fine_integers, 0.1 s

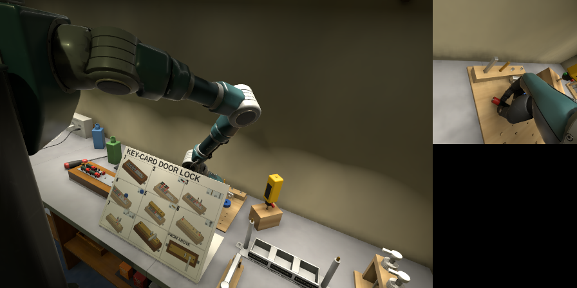R 339 -465 24, 0 -1 -100, 11 -99 1, 2, tips 15 34 125, 16 58 125, 6 44 67, -10 40 59, -21 40 54. Base. Camera -395 -277 637, 88 -21 -42, -18 -98 11
33944,-46477,2378,31230,1674,-51,189,1470,3394,12454,1624,5787,12536,648,4379,6711,-976,3976,5942,-2121,3959,5370,0,0,0

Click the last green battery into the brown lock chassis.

34118,-46195,4616,31299,1263,-189,0,1575,4570,12036,1785,4698,12168,647,4375,6459,-980,4090,5753,-2083,3981,5266,-4,0,2
